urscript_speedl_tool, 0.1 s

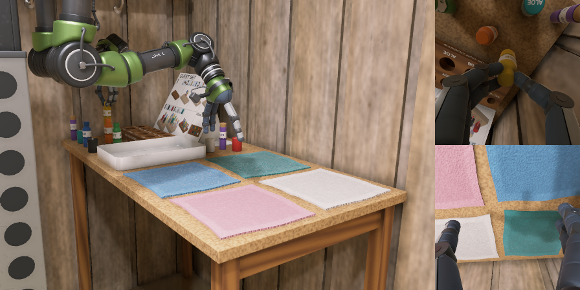R 19 219 1120, 14 98 10, -58 0 82, 126, tips 0 -75 146, 12 74 147, -12 74 147. L -455 209 1684, 1 100 -1, -84 1 54, 12, tips 0 15 144, 12 -14 146, -12 -14 146. Base. Camera 1167, 0 22 97, 100 -1 0

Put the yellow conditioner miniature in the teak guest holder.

speedl(in_tool([0.000, 0.000, 0.000, 0.00, 0.00, 0.00]), a=5) # right
rq_move(0) # right
set_thumb([0.000, 0.000, 0.000]) # right
set_index([0.000, 0.000, 0.000]) # right
set_middle([0.000, 0.000, 0.000]) # right
speedl(in_tool([-0.130, -0.109, -0.003, 0.04, 0.01, 0.43]), a=5) # left
rq_move(255) # left
set_thumb([0.000, 0.000, 0.000]) # left
set_index([0.000, 0.000, 0.000]) # left
set_middle([0.000, 0.000, 0.000]) # left
set_base([0.000, 0.000, 0.00])
